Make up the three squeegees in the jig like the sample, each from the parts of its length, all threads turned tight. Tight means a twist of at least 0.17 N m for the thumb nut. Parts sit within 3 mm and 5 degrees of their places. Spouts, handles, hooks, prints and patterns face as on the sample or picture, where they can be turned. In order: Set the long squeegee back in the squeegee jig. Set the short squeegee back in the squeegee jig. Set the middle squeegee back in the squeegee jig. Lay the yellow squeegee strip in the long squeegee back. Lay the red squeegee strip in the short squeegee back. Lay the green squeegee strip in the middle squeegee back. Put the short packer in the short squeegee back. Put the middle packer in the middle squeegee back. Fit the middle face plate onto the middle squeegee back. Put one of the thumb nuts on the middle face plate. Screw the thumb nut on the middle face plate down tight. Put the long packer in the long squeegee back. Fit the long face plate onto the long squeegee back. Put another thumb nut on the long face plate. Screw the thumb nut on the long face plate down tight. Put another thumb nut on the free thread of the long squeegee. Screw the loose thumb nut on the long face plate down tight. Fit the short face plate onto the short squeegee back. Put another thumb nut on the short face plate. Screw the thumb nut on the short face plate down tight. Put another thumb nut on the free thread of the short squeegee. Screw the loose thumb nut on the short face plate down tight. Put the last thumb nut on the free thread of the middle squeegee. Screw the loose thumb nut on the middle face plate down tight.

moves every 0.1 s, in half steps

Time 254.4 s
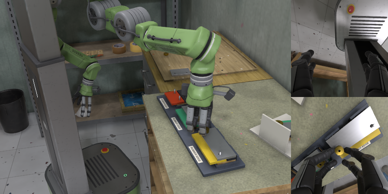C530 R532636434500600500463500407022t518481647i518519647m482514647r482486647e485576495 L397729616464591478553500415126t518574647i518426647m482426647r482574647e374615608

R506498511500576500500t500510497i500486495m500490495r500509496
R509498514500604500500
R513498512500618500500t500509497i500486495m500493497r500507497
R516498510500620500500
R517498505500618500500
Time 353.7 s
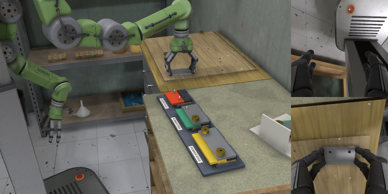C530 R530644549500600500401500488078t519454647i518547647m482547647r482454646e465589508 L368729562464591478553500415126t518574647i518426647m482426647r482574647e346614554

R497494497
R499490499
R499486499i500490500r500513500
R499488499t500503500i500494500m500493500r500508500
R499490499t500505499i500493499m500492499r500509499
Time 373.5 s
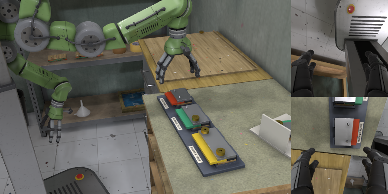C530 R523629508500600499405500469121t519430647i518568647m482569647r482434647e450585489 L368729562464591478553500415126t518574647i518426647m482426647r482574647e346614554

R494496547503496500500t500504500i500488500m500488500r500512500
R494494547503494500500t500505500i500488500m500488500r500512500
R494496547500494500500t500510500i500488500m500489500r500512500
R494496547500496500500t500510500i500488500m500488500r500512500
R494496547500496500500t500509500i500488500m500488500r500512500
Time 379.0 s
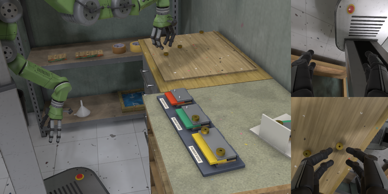C530 R515636602500600500421500438033t519476647i518525647m482524647r482476647e468570540 L368729563464591478553500415126t518574647i518426647m482426647r482574647e346614554

R497530497
R497534497
R499532499
R500524497
R498518496
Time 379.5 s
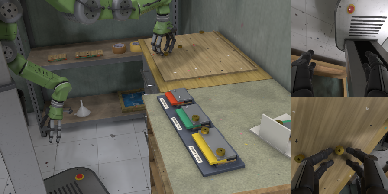C530 R514644602500600500421500438033t519476647i518525647m482524647r482476647e468573541 L368729563464591478553500415126t518574647i518426647m482426647r482574647e346614554

hold
R499502499
hold
hold
Rt500503500i500497500m500497500r500503500
Rt500509500i500492500m500492500r500508500
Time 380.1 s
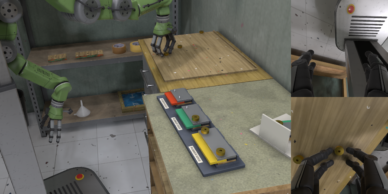C530 R514644602500600500421500438031t519477647i518524647m482524647r482477647e468573541 L368729563464591478553500415126t518574647i518426647m482426647r482574647e346614554

Rt500512500i500488500m500488500r500512500
Rt500502500i500497500m500497500r500502500
Rt500505498i500493498m500493498r500507498
Rt500507496i500489495m500491496r500509496
R500498497t500510496i500487495m500488495r500512495
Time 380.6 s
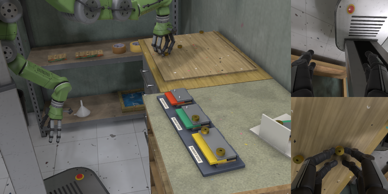C530 R514644602500600500421500438018t519484646i518518646m482511644r482489644e468573541 L368729563464591478553500415126t518574647i518426647m482426647r482574647e346614554

R500488497
R500476497t500510497i500487496r500505498
R499460499
R497450494t500509497
R498444490500496500500
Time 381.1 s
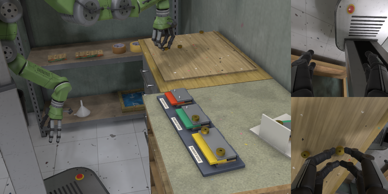C530 R514636602500600501421501438017t519484646i518518646m482507642r482494643e467572540 L368729563464591478553500415126t518574647i518426647m482426647r482574647e346614554

R498452479500492500500
R498464456500484500500
R498476429499474501500
R499482400499464501500
R499484377499456499500
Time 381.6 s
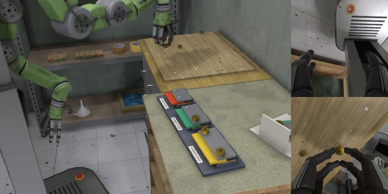C530 R514628585500600501437501423017t519484646i518518646m482507642r482494643e464575530 L368729563464591477553500415126t518574647i518426647m482426647r482574647e346614554

R498486363499450499500e465514409 Le501502501
R498486360499448501500
R500490359497446503500
R498496360496446502500
R498500360497446500500e460512426
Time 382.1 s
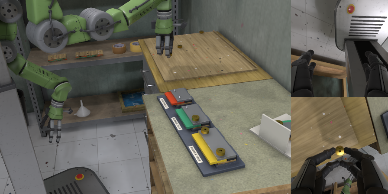C530 R514626550500600501478501402017t519484646i518518646m482507642r482494643e454578506 L368729562464591478553500415126t518574647i518426647m482426647r482574647e346614554

R498502360497446500500e462528433 Le497502500
R498504357497446500500e463532440
R498508360497448500500e465528447 Le497500500
R498512363497448500500e466518454
R498512368497450500500e471510461
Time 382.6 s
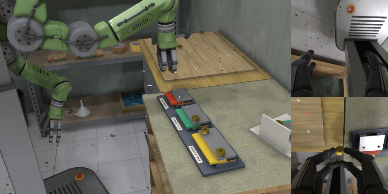C530 R514627514501600501524501403017t519484646i518518646m482507642r482494643e444585491 L368729562464591478553500415126t518574647i518426647m482426647r482574647e345615554

R499514383497456500500e475504471
R499514400497462500500e483504478
R500510425497470500500e491508486 Le500498500
R497508448499480501500e497506492
R499504469497488500500
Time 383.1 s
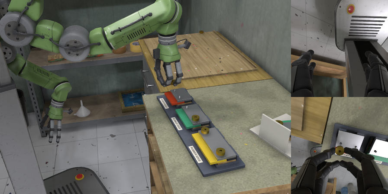C530 R513630494500600501549501413017t519484646i518518646m482507642r482494643e439586485 L368729562464591478553500415126t518574647i518426647m482426647r482574647e345615554

R500502486
R498500496
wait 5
R499500501
hold
hold
hold
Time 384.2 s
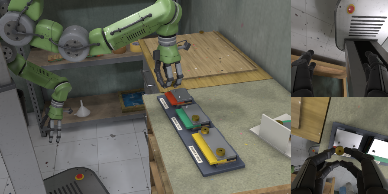C530 R513630493501600500550500414017t519484646i518518646m482507642r482494643e439587485 L368729562464591478553500415126t518574647i518426647m482426647r482574647e346614554

R504502504
R510508510
R510514510
R507518507
R504518504
